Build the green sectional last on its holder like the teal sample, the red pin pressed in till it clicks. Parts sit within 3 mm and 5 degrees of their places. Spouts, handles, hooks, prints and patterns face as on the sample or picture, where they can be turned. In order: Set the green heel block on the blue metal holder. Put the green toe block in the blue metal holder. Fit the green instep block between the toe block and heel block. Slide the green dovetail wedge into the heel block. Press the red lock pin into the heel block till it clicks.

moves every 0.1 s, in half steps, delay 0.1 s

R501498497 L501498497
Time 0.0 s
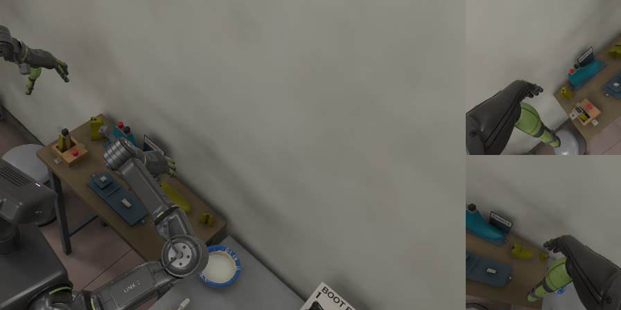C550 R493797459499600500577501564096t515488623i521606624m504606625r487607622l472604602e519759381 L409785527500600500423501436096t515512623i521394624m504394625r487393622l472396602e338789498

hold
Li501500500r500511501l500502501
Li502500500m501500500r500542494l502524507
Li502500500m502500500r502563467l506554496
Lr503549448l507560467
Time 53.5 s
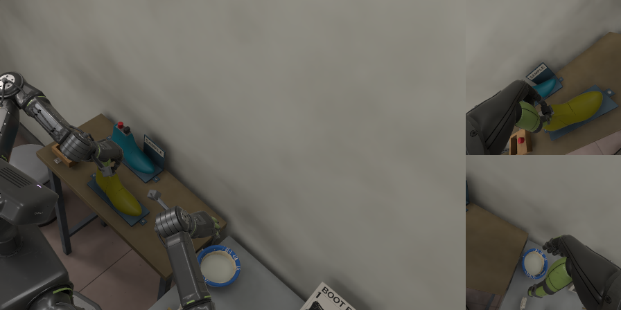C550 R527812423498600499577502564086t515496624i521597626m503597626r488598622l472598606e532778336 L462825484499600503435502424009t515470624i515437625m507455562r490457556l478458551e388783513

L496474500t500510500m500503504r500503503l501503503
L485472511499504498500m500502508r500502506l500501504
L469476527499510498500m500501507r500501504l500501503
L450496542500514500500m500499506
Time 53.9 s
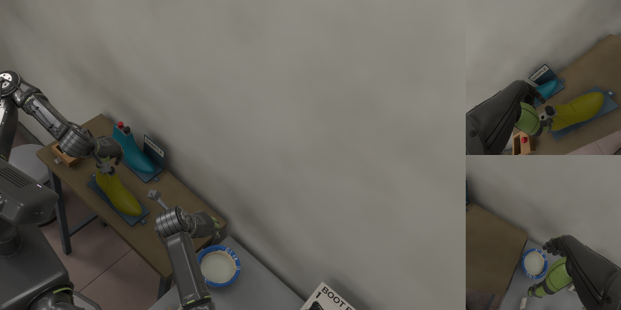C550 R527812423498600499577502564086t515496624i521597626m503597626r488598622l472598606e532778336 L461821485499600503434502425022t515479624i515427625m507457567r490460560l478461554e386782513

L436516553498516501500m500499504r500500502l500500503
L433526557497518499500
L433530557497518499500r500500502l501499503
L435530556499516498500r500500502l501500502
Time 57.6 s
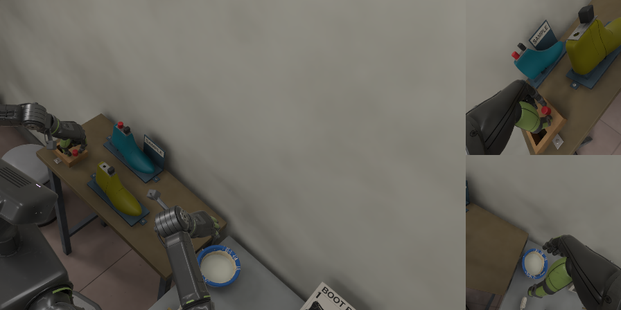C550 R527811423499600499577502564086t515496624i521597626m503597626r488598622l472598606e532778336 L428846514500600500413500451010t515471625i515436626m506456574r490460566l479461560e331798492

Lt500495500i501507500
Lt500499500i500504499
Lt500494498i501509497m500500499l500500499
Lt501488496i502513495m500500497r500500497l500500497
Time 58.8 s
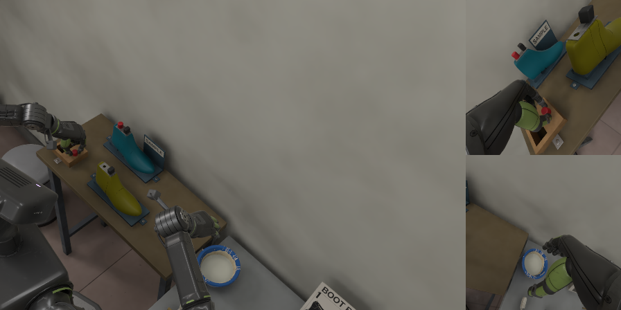C550 R527811423499600499577502564086t515496624i521597626m503597626r488598622l472598606e532778336 L428846514500600500413500451004t515468624i516441626m507456567r490460559l479461554e331798492

L499466498m500500497l500499498
L502450499
L514442488t502485495m500499498r499499499l500499499
L533438472
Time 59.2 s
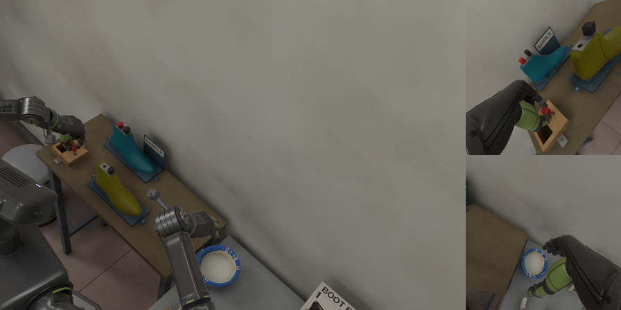C550 R527811423499600499577502564086t515496624i521597626m503597626r488598622l472598606e532778336 L429836513500600500413500451004t515468624i516441626m507456564r490459557l479459552e332798493

L548442459
L556448452m500500499r500498499l500499499
L558454448e570478545
L560456447e576472544
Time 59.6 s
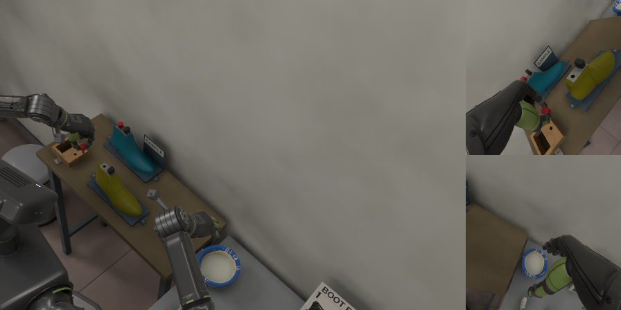C550 R527811423499600499577502564086t515496624i521597626m503597626r488598622l472598606e532778336 L438826504500600500413500451005t515468624i516441626m507455563r490458556l478459551e341796501

L559456450e577464539
L554460453e580464531
L547466457e571470524
L539478464
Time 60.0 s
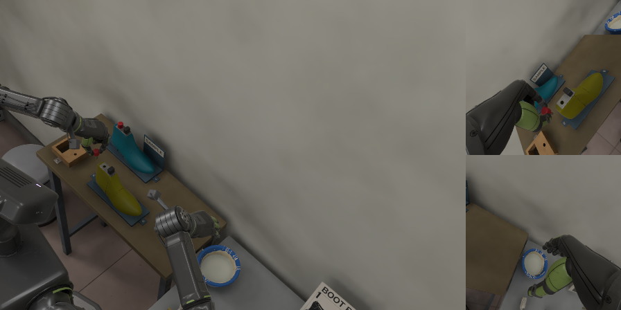C550 R527811423499600499577502564086t515496624i521597626m503597626r488598622l472598606e532778336 L452817493500600500413500451005t515468624i516441626m507455563r490457556l478458551e362787510

L528490472499500498500
L516502484
L507508492
hold
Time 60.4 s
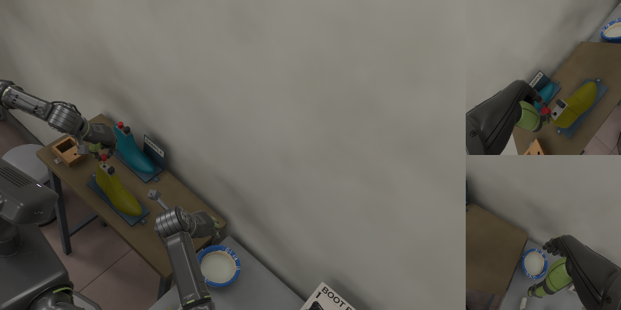C550 R527812423498600499577502564086t515496624i521597626m503597626r488598622l472598606e532778336 L457816489500600500413500451005t515468624i516441626m507455563r490457556l478458551e369786512

hold
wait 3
L497498499
hold
hold
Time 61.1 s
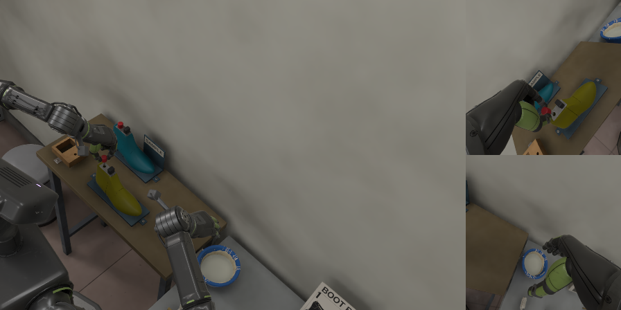C550 R527812423498600499577502564086t515496624i521597626m503597626r488598622l472598606e532778336 L456817489500600499413500451005t515468624i516441626m507455563r490457556l478458551e368786512

hold
L500500500
L501502497503500501500
L501506497504500500500
L501506497
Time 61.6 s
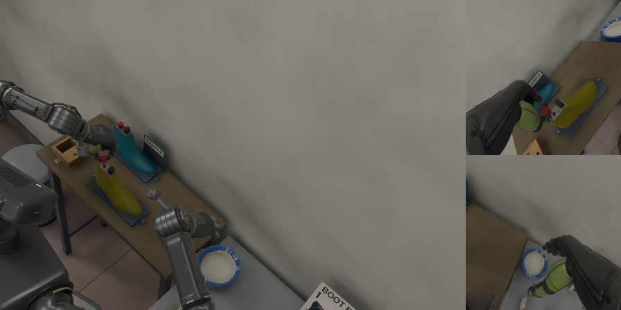C550 R527811423498600499577502564086t515496624i521597626m503597626r488598622l472598606e532778336 L457818489500600501413501452005t515468624i516441626m507455563r490457556l478458551e369786512

L499506498
L499508498
L500508500
L500508500
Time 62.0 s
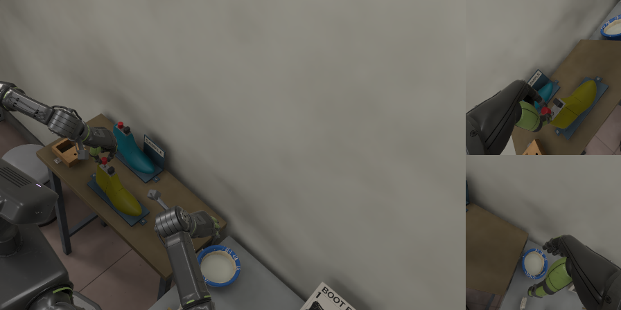C550 R527811423498600499577502564086t515496624i521597626m503597626r488598622l472598606e532778336 L457820489501600501413501451005t515468624i516441626m507455563r490457556l478458551e369787512

L499508498
L497508499
L497506499
hold
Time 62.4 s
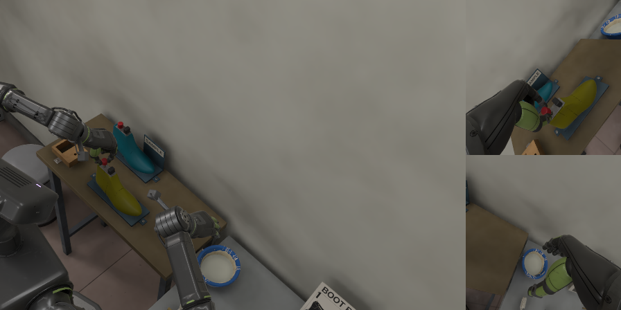C550 R527811423498600499577502564086t515496624i521597626m503597626r488598622l472598606e532778336 L457821489501600502413502451005t515468624i516441626m507455563r490457556l478458551e368787512

hold
L499508498t504475490i505525489m500500501r500500501l501500501
L499510498t506462481i508537479
L499514498t506459478i509540475l500500501
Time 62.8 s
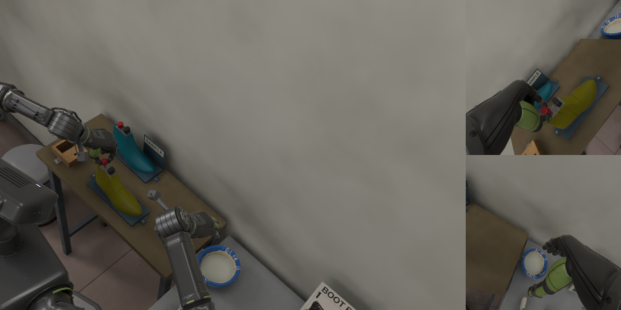C550 R527811423499600499577502564086t515496624i521597626m503597626r488598622l472598606e532778336 L457821489501600502413502451003t515467624i516441626m507455563r490457557l479458551e368788512

L498518501t506459478i509541474
L498520501m500500499r500500499
L497518499l500500499
L497522499
